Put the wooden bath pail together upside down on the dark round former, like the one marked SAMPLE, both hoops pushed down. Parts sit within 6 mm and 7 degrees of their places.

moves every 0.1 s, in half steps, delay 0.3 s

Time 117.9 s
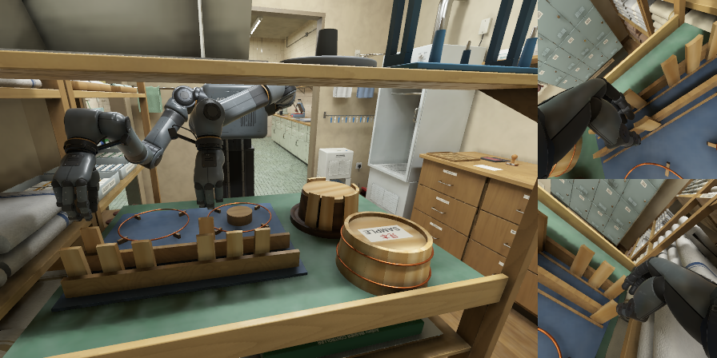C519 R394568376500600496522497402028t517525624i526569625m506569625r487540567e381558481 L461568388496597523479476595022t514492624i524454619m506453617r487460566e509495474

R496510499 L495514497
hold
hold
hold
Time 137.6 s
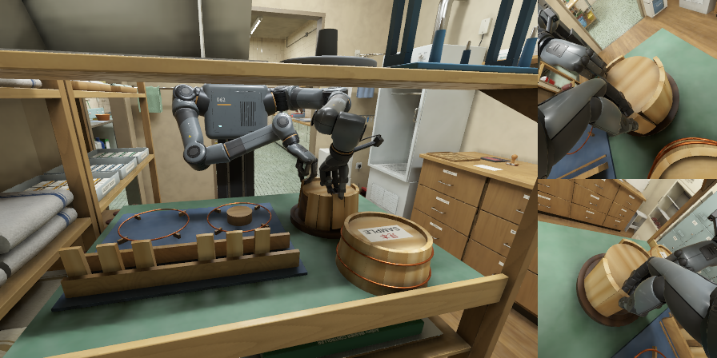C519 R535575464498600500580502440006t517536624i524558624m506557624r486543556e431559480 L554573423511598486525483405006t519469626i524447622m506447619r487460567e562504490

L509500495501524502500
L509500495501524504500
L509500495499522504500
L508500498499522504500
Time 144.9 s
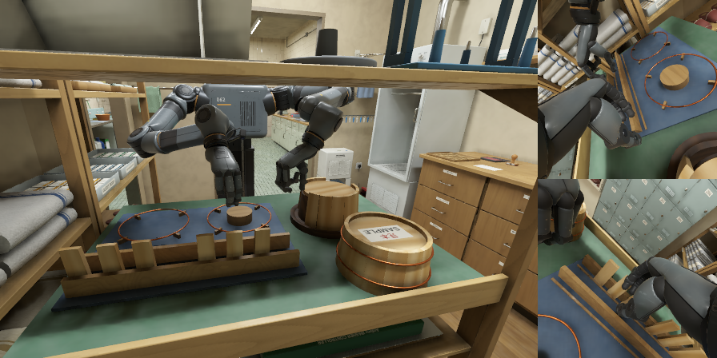C519 R474566395501600498539498408028t517524624i526569624m506569625r487540566e389542464 L515566415504600504593495537028t515492623i524448622m506447619r487460567e571497499

R498500501
hold
R498502501
hold
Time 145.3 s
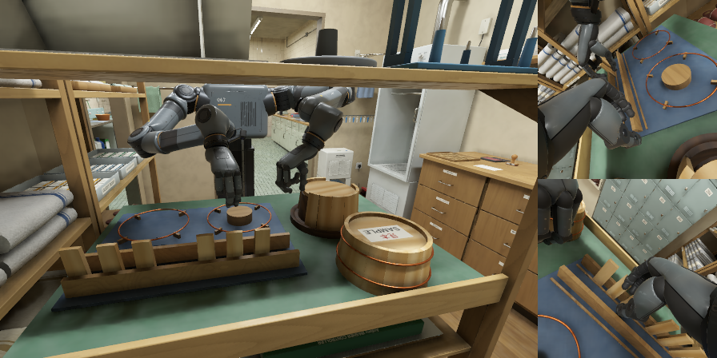C519 R474566395500600498539498408028t517524624i526569624m506569625r487540566e389543464 L516566414503600503592496538028t515492623i524448622m506447619r487460567e571497499

hold
hold
hold
R500498500e515524510
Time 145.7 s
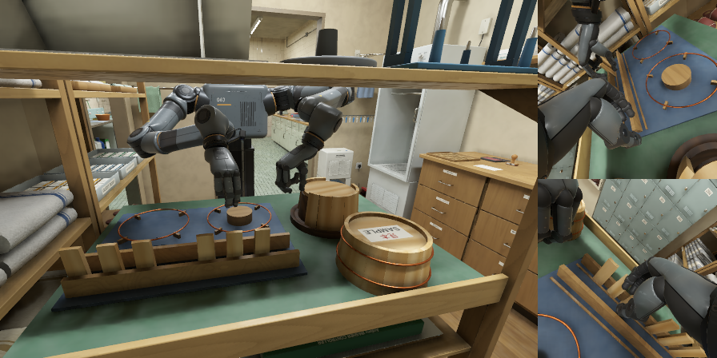C519 R474567395500600498539498408028t517524624i526569624m506569625r487540566e389543465 L516567414504600503592495538028t515492623i524448622m506447619r487460567e571497499

Re533546522
R500500500e543552528
R500498500e547548528
Re551546527
Re539532520
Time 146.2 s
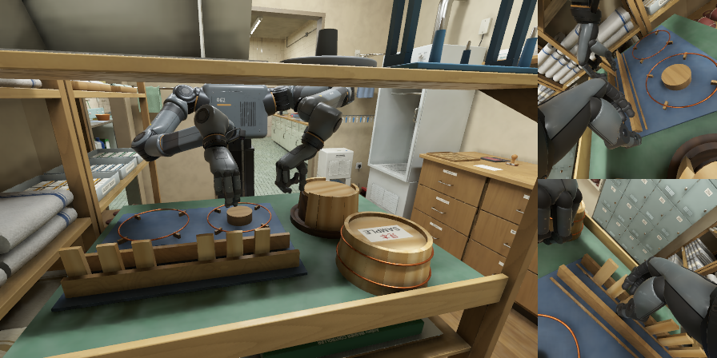C519 R474566395500600498539498408028t517524624i526569624m506569625r487540566e392548467 L516566414504600503592495538028t515492623i524448622m506447619r487460567e571497499

hold
R499498498
hold
R500500500
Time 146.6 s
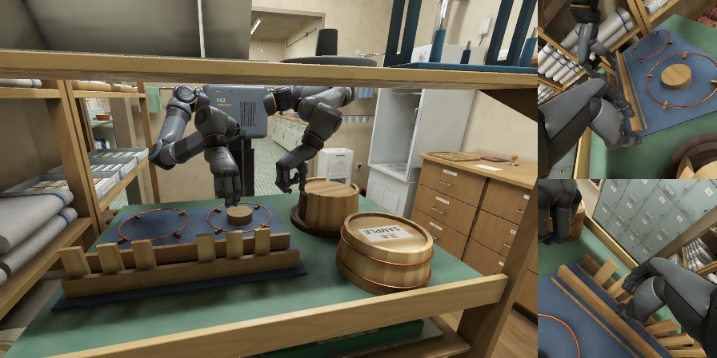C519 R474567395500600499540499408028t517524624i526569624m506569625r487540566e402557472 L516567415504600503592495538028t515492623i524448622m506447619r487460567e571497499

Lt501490500i501494501m500493503
R487500499 L491498490500498500500t501483500i501488502m500484506
R468500498 L479498477500496500500t501485500i501488502
R447500496 L467498463498482501500t501491500i501488502
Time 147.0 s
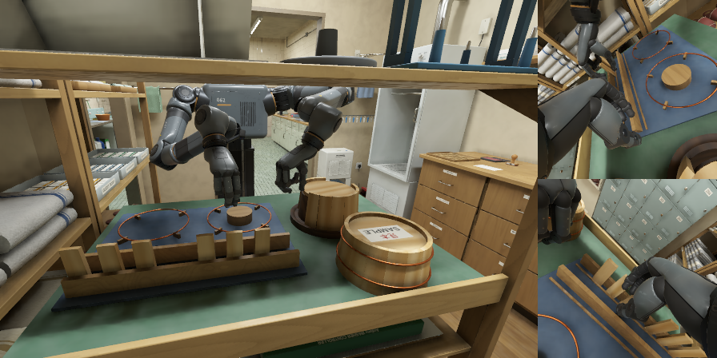C519 R474566395500600498539499408028t517524624i526569624m506569625r487540566e402557472 L516566414504600503592495538028t515492623i524448622m506447619r487460567e571497499

R431500492500502500500 L458500453498464501500
R414498489500504500500 L455500448499450502500e470476475
R398498483500504500500 L452500445497444503500i500499500
R391498472500506500500 L450500445494442502500
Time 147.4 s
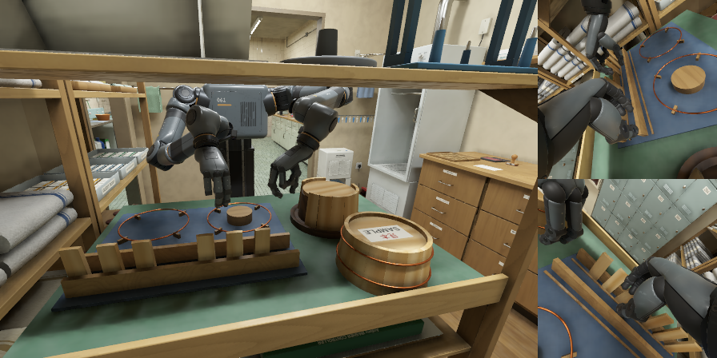C519 R466567394500600498539498408028t517524624i526569624m506569625r487540566e398557474 L511566409503600503588496547028t517476624i525433625m506431625r487460567e568498495

R389500464500506500500 L448500446494442502500
R393502451500508500500 L449500443496442501500
R401502436498510501500 L451502443496440501500
R416502420498510501500 L451504443494440502500e432500465
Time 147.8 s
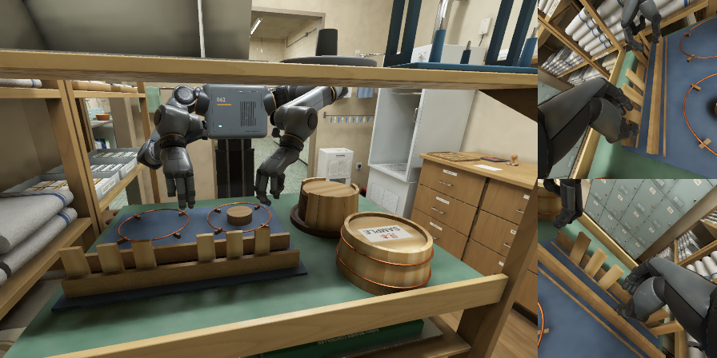C519 R444566389500600498536498407028t517524624i526569624m506569625r487540566e387558478 L500566397501600502562498578028t517476624i526431625m506431625r487460567e560492489

R431502407498510501500 L451504443494442502500e423510463
R440510411498512501500 L452510445494442500500
R450520423498512501500 L454518446496442499500
R463528448498510501500 L464526458496450499500
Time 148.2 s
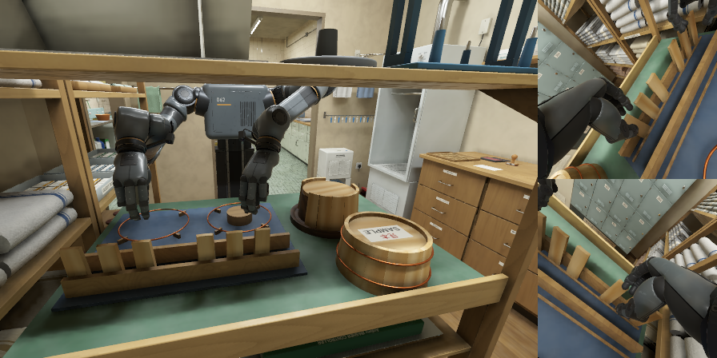C519 R426567377501600498530498405028t517524624i526569624m506569625r487540566e382553476 L491567386499600500529500596028t517476624i526431625m506431625r487460567e546490481

R477532471498506501500 L474530472495462497500
R491524490 L488526487497476497500
R499510498
L502500499498498501500
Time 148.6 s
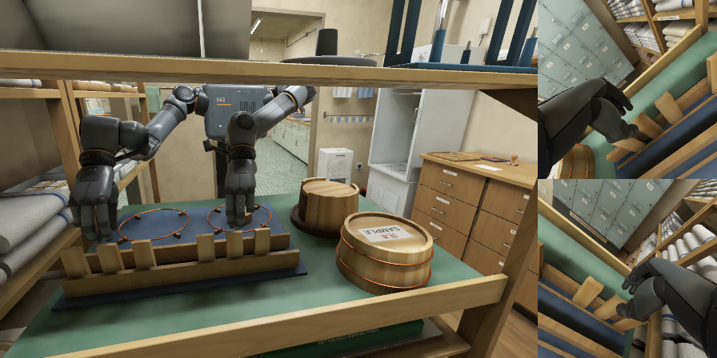C519 R414572360501600498522498403028t517524624i526569624m506569625r487540566e385547469 L481571374500600497486503599028t517476624i526431625m506431625r487460567e527497474

L502500501
hold
hold
hold
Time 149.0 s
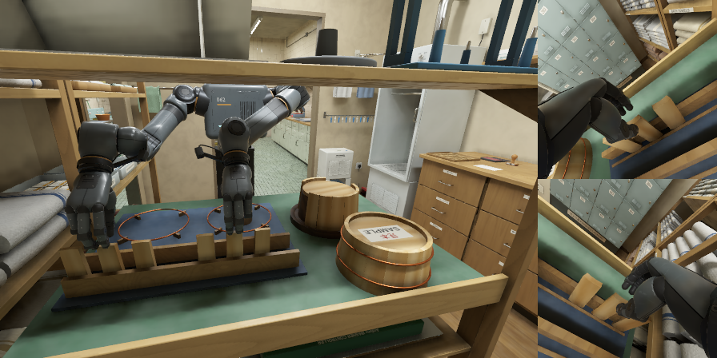C519 R413574359500600497522497402028t517524624i526569624m506569625r487540566e385547469 L480573373501600496478504598028t517476624i526431625m506431625r487460567e521501474

hold
R502498501
hold
hold
R500508500t500502500m500499500 L500508500t500498500i500502500m500501500
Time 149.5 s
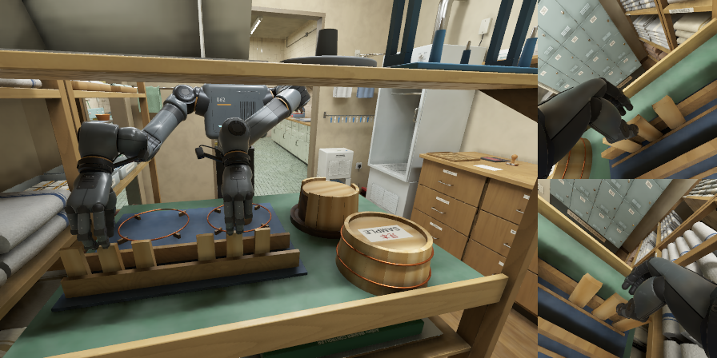C519 R413574359500600497522497402028t517524624i526569624m506569625r487540566e385547469 L480573373501600496478504598028t517476624i526431625m506431625r487460567e522501474

R500518500500502500500t500506500i500496500m500495500 L500518500t500495500i499506500m500505500
R500522500 L500524500t500495500
R500520500t500505500i500496500m500495500 L502520499t500495500i499506500m500505500
R500512500t500505500i500496500m500494500 L502512499t500496500i499506500m500505500
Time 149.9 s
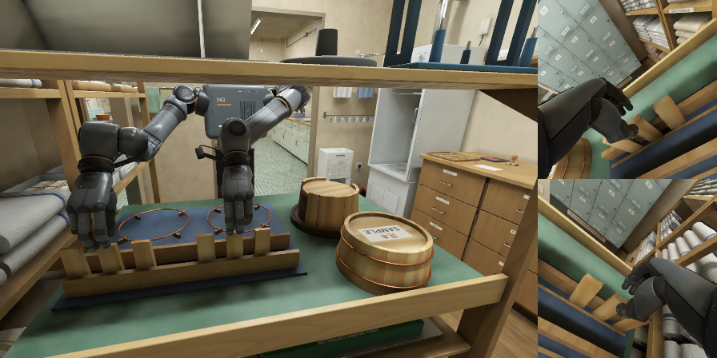C519 R413574359500600497522497402028t517524624i526569624m506569625r487540566e385547469 L480574373501600496478504598028t517475624i525431625m506431625r487460567e522501474

Rt500504500i500496500m500495500 Lt500496500i499506500m500505500
Rt500505500i500496500m500494500 Lt500496500i499506500m500505500
Rt500505500i500496500m500494500 Lt500495500i499506500m500505500
Rt500505500i500496500m500494500 Lt500499500m500505500
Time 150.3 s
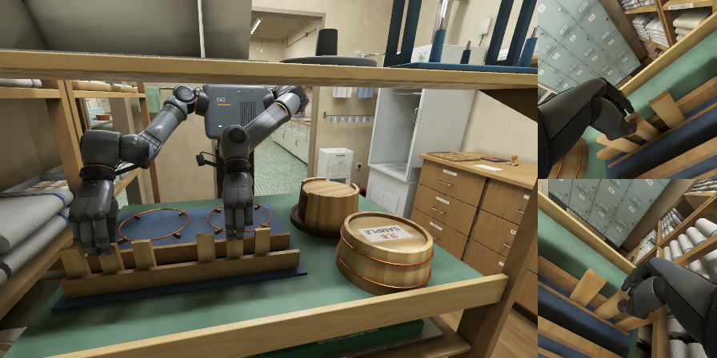C519 R413579359500600497521497402016t517531624i525564624m506563625r487540566e386548470 L480578373501600496479504598015t517470624i525439625m506437625r487460567e521504473

R500500500t500500499i500495500m500500499 Lt500500499i500501499m500503500
Rt500500499i500495500 Lt501493498i500505498m500502498
R500498500t500507498i500499499m500495498 L500498500t501485495i499507497m500504497r500500497
R500480500t501514497i500498499m500492498r500500498 L500480500t502481494i499509497m500506497e502482499
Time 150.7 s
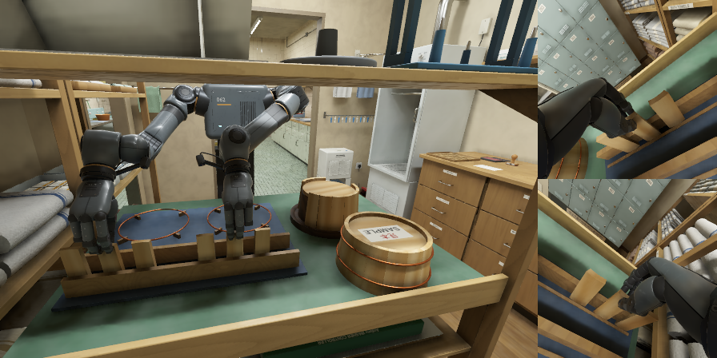C519 R413578359500600497521497402009t517534624i525560625m506558626r487540566e386548470 L480578373501600496479504598008t517467624i524443626m506442625r487460567e521504473

R500458500t502520494i500496497m500490496r500500497 L500458500500502500500m500506497r500500497e507466502
R500430500500494500500i499493497m500490496 L500428500500508500500t502484495i499510497r500500497
R501406502500488500500i499492497m500490495r500500497 L501404502500516500500i499510496r500500497
R503384503500482500500r500500497 L505382505500522500500r500500497
